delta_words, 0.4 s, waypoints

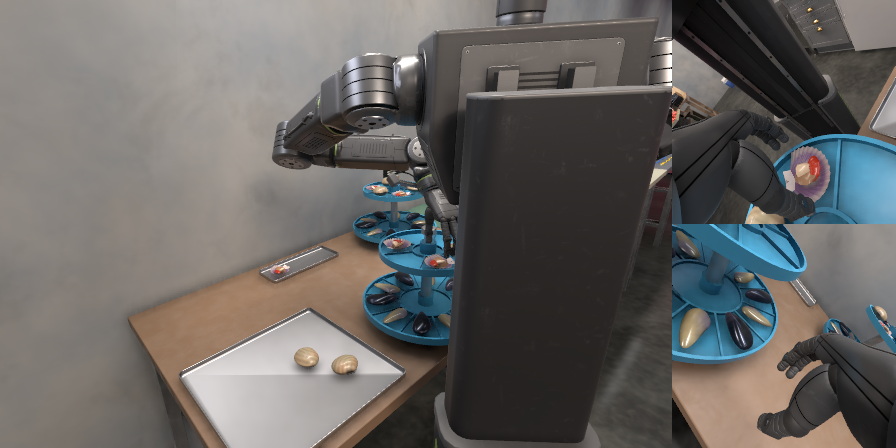R 406 433 888, 0 100 0, -87 0 50, 49, tips 13 9 104, 20 70 105, 5 70 105, -8 34 55, -18 33 50. L 205 332 726, 1 100 -1, -32 1 95, 63, tips 13 -1 105, 20 -77 105, 5 -77 105, -8 -34 55, -18 -33 50. Base. Camera 566, -2 35 94, 100 5 0

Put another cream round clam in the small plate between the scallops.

R right 0 open 1t500500500i500500500m500500500l500500500 L left 51 up 45 away 26 cw 4 close 6t500497500i500502500m500502500r500500501l500500501 B500500500
